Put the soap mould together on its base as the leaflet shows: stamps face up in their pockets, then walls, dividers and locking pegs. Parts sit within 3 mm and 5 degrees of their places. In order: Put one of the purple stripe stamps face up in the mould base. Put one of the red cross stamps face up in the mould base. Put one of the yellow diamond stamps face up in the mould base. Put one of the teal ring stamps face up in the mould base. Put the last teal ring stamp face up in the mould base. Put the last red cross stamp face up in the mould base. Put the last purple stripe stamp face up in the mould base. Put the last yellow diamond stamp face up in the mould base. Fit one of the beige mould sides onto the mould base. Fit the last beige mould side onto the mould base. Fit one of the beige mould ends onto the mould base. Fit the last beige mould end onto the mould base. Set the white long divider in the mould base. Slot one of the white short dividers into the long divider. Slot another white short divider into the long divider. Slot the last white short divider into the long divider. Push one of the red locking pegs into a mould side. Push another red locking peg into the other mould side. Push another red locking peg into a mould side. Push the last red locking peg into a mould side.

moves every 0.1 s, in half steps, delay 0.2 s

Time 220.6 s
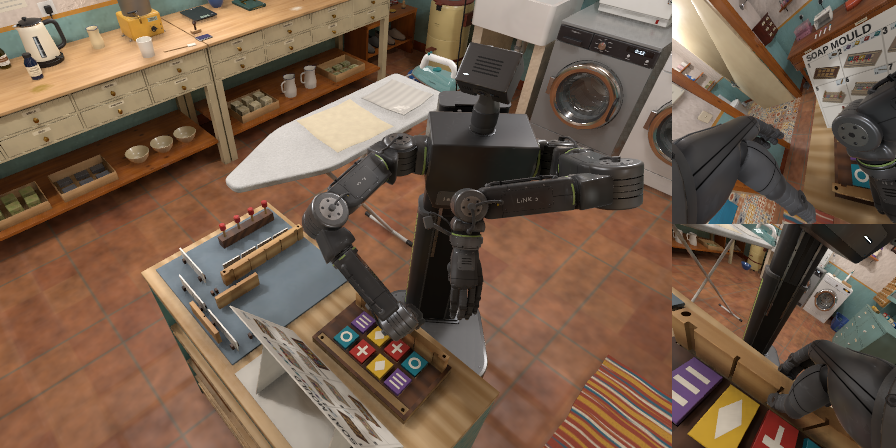C544 R537762420483598512569502572015t514524604i520551605m506551605r491536547l481535543e490683445 L559700397500600500510500600081t513510603i518411604m503410605r489410602l476412586e637647426

hold
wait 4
R504496502
R504490502
R504488502
R504484502498500502500
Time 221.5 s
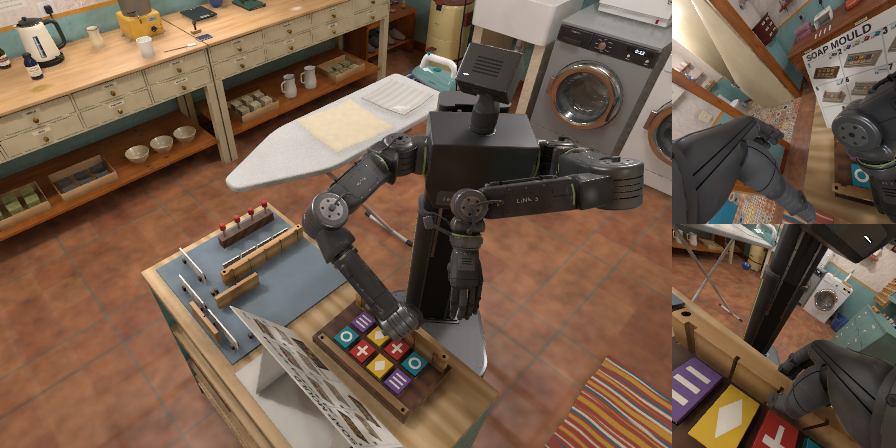C544 R538762420483598512569502573015t514524604i520551605m506551605r491536547l481535543e490683445 L559700397500600500510500600081t513510603i518411604m503410605r489410602l476412586e637647426

Rt501520493m499494498
R502492502496500502500
hold
hold
hold
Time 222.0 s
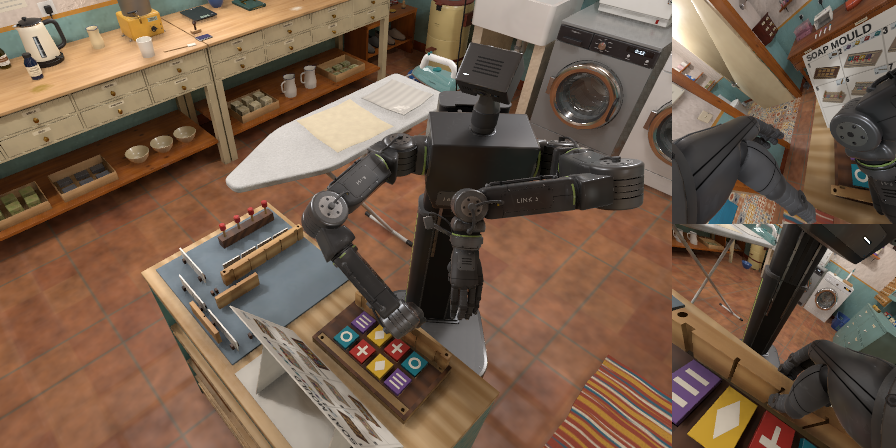C544 R538760420483598511569504572015t512525604i520551605m505552605r491536547l481535543e490682445 L559700397500600500510500600081t513510603i518411604m503410605r489410602l476412586e637647426

hold
Rt504520493m500492497
hold
hold
R502490502500506498500
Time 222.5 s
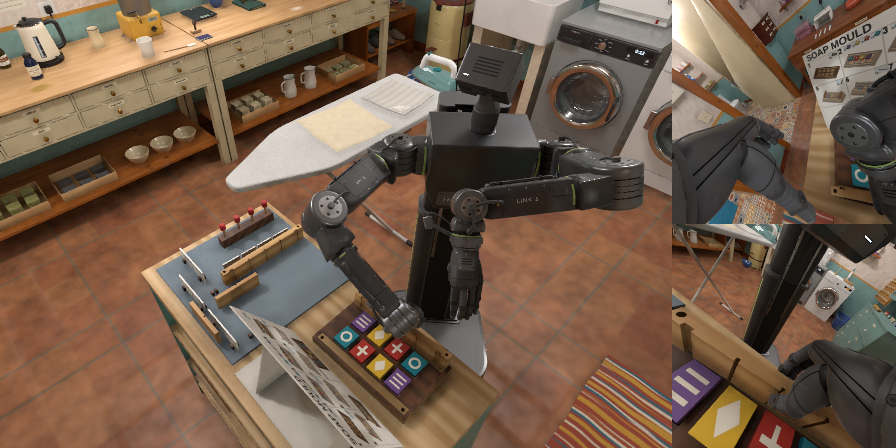C544 R538760419482598511569504572015t513524604i520551605m506552605r491536547l481535543e490682445 L559700397500600500510500600081t513510603i518411604m503410605r489410602l476412586e637647426

R500484502500510496500
R500484502500510496500
hold
R502494502
hold
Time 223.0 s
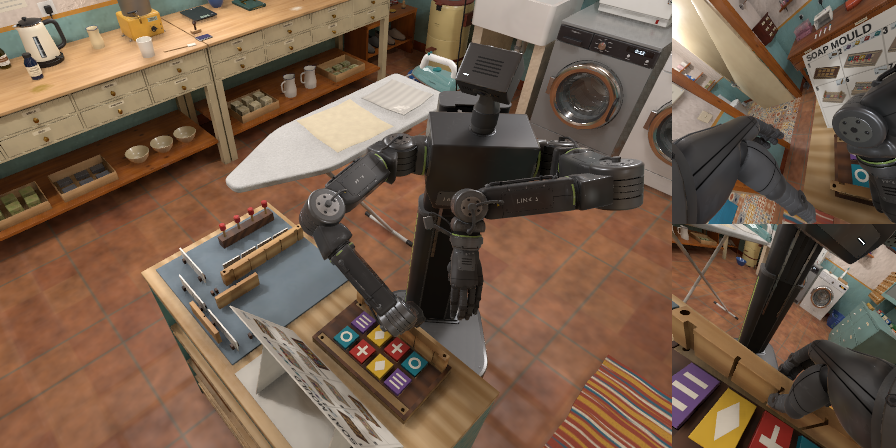C544 R537758419485598511572503569015t513524604i520551605m506552605r491536547l481535543e488682447 L559700397500600500510500600081t513510603i518411604m503410605r489410602l476412586e637647426

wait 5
R502498504
hold
hold
hold
R502502502498496498500
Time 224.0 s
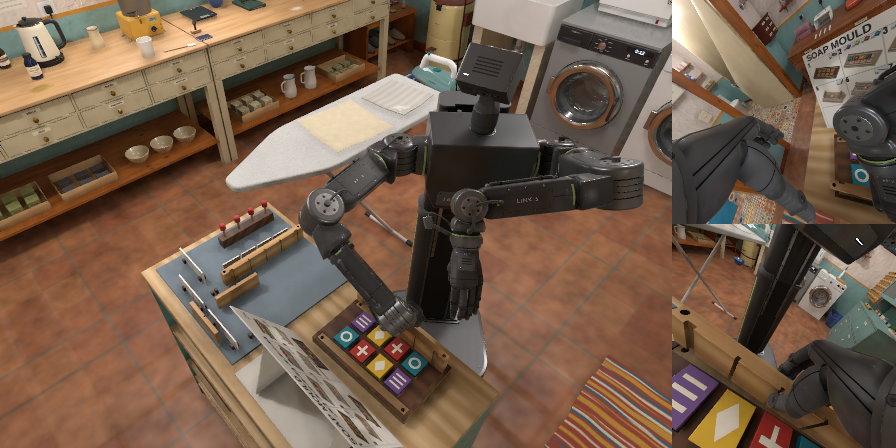C544 R538758420485598512572503569015t513524604i520551605m506552605r491536547l481535543e488682447 L559700397500600500510500600081t513510603i518411604m503410605r489410602l476412586e637647426

R502506502496492496500
R502510502
R502510502
R502510502
R502508504
R500504504
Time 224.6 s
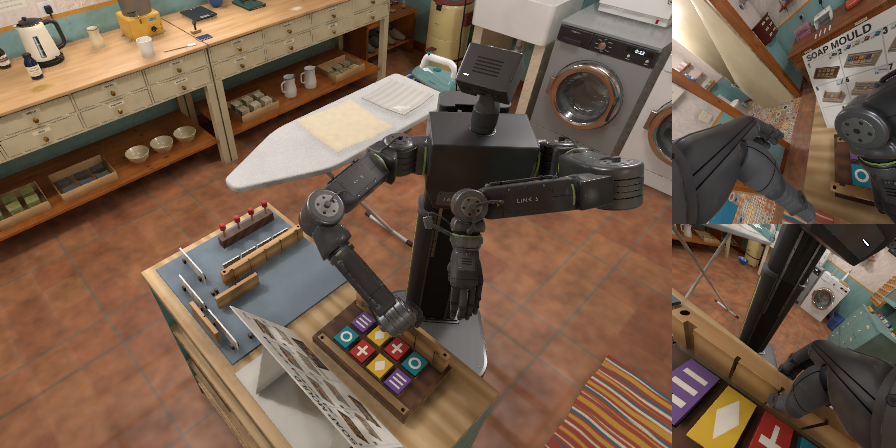C544 R538760419486599509570503571015t513524604i520551605m506552605r491536547l481535543e488683447 L559700397500600500510500600081t513510603i518411604m503410605r489410602l476412586e637647426

R498502506
R500502504
R502502504502500502500
R504502502
R504504502
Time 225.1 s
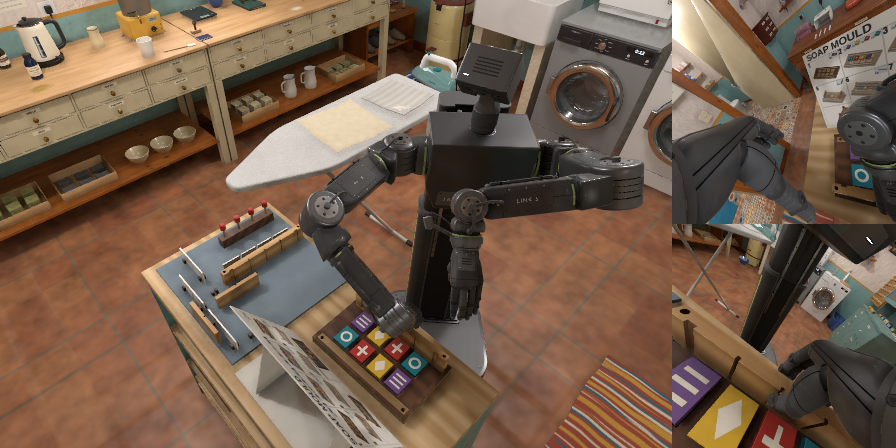C544 R537762420486599509570503571015t513524604i520551605m506551605r491536547l481535543e488684447 L559700397500600500510500600081t513510603i518411604m503410605r489410602l476412586e637647426

hold
R502504502
R502504502
hold
R502502502
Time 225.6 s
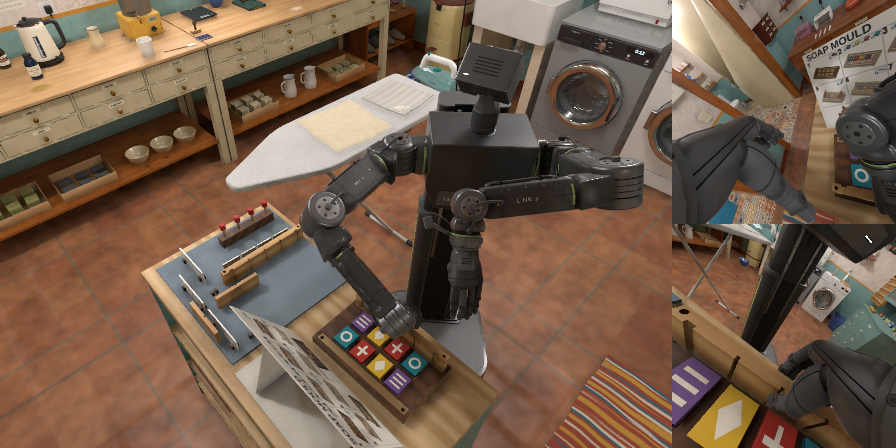C544 R537762420486598510570503571014t514524604i520551605m506551605r491536547l481535543e488684446 L559700397500600500510500600081t513510603i518411604m503410605r489410602l476412586e637647426

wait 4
Rt501510497i499494498m499496498
Rt499500500i500499500m500499500
Rt500499500i500501500m500501500
Rt500499500i500502500m500502500
Rt500499500i500503500m500503500
Rt500498500i500503500m500503500
Rt500495500i500506500m500507500r500499503l500499503
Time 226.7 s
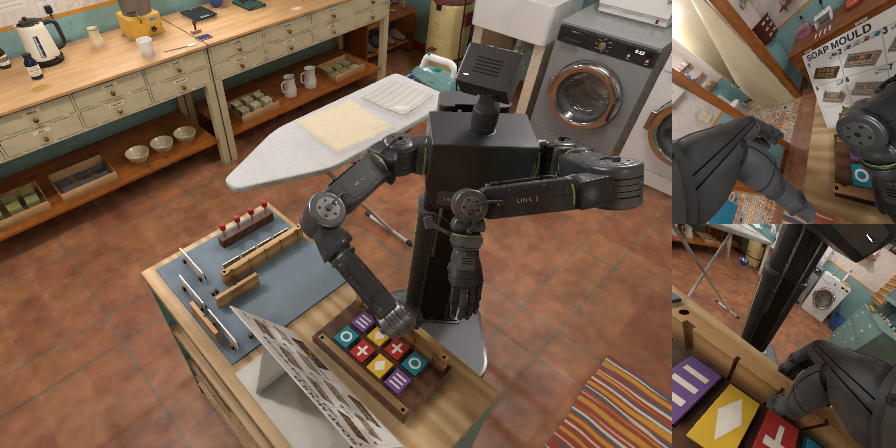C544 R538763420486598510570503571019t513521605i520553605m506553605r491536547l481535543e488684446 L559700397500600500510500600081t513510603i518411604m503410605r489410602l476412586e637647426

Rt500497500
Rt500499500m500504500r500499506l501498505
Rr500499504l500500503
Rt499501500r500500503
Rr500500502l500500501
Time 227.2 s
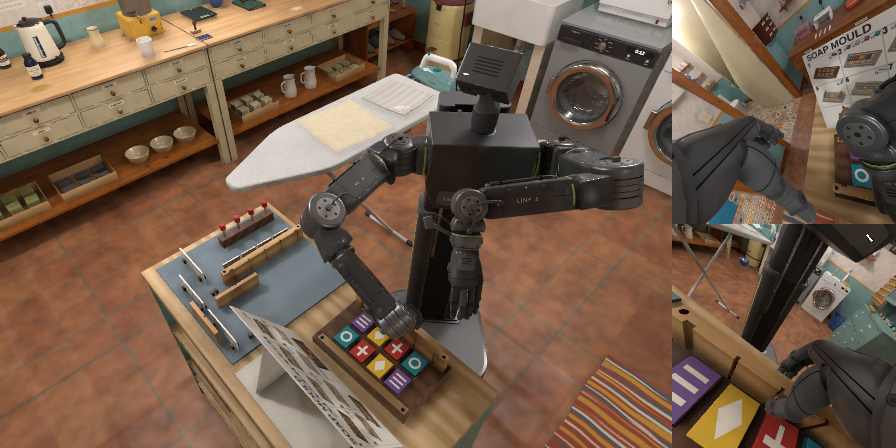C544 R538763420486598510570503571029t513518605i520559605m506560605r491534552l482533548e488684446 L559700397500600500510500600081t513510603i518411604m503410605r489410602l476412586e637647426

R502478502m499500500e500484498
R500444504500502500500l501500501e491466509
R485422513496510500500t500501500i500499500m500499500r500500501l501499502e468456530
R460422533494524498500l501500501e438456564
R433442551490534499500m500499500
R414462566488542499500
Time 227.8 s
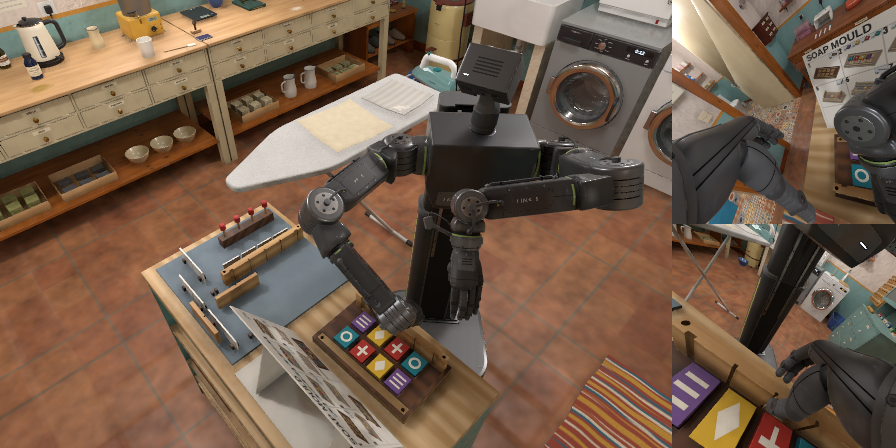C544 R536755420486599510572503570027t512519605i520559605m505560605r491534555l482533550e484678451 L559700397500600500510500600081t513510603i518411604m503410605r489410602l476412586e637646426

R407478572488544501500
R403490575488546501500l500499500
R405494573488546503500
R403498573488546503500
R403498575488546505500
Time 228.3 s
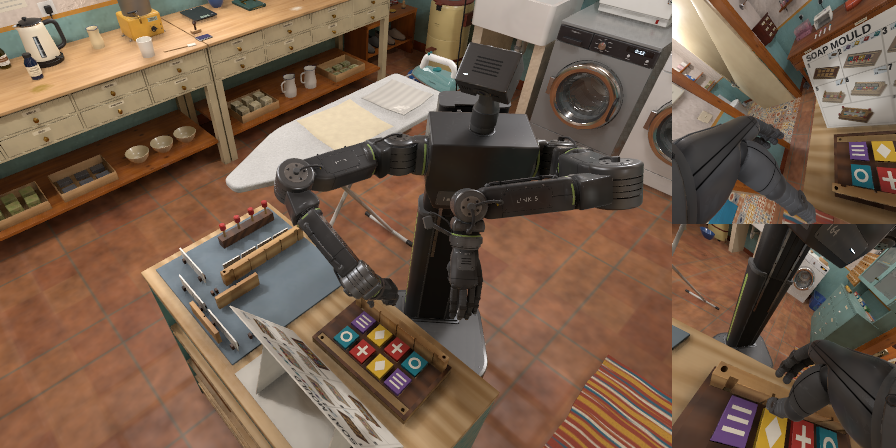C544 R519748433488599504589508546026t513520605i520558605m505559605r491534555l482533550e466678479 L559700397500600500510500600081t513510603i518411604m503410605r489410602l476412586e637647426

R405500575488546505500
R405500575490546505500
R405500575490544507500e508528652
R403500575491546509500e519510641
R401500575491546509500e527486629
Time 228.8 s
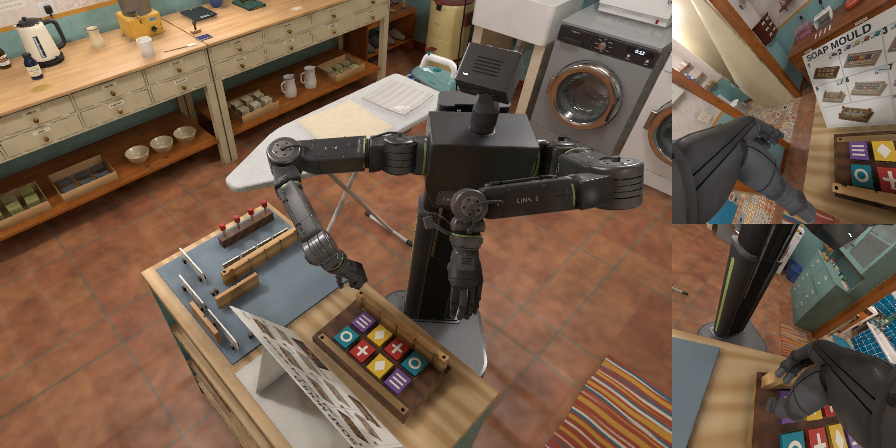C544 R500748447487599500598513515026t513520605i520558605m505559605r491534555l482532550e463686513 L559700397500600500510500600081t513510603i518411604m503410605r489410602l476412586e637647426

R399498573491546511500e532472618 Le498498500
R399498573491546511500e535460604 Le496498502
R401498573491546513500
R401496573493544513500
R403496573493544513500
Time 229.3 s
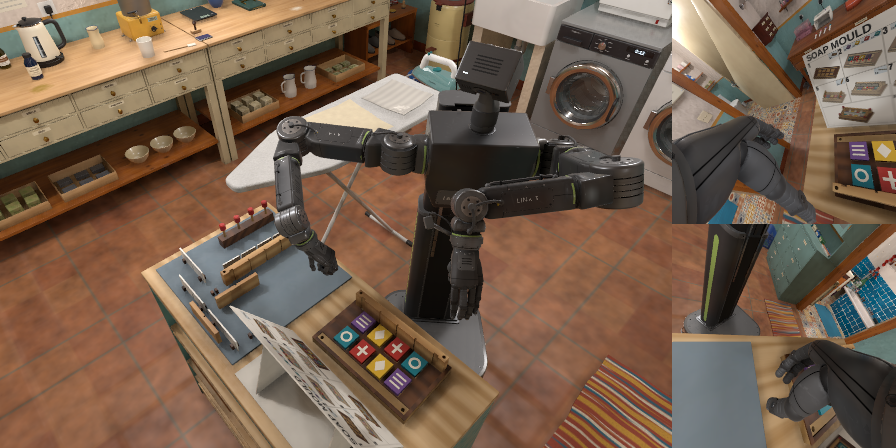C544 R480749462482598498597518482026t513520605i520558605m505559605r491534555l482532550e470682537 L559700397500600500510500600081t513510603i518411604m503410605r489410602l476412586e637646426

R403498573495544512500
R403500573495546514500
R403500573495546514500
R405502573495546514500
R406504570497546514500e528506536
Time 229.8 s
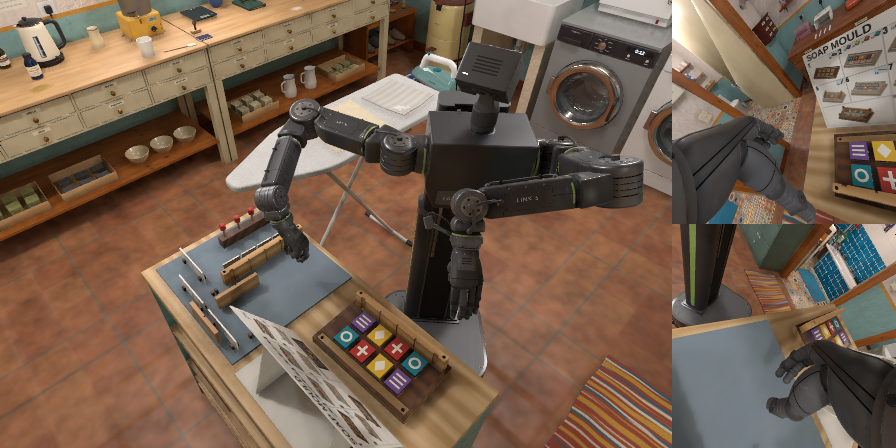C544 R460748476473596501585524453026t513520605i520558605m505559605r491534555l482532550e478679551 L559700397500600500510500600081t513510603i518411604m503410605r489410602l476412586e637646426

R412510566497542512500
R422514557499538512500
R439520546499530510500
R460524531499522508500
R479522519500514506500
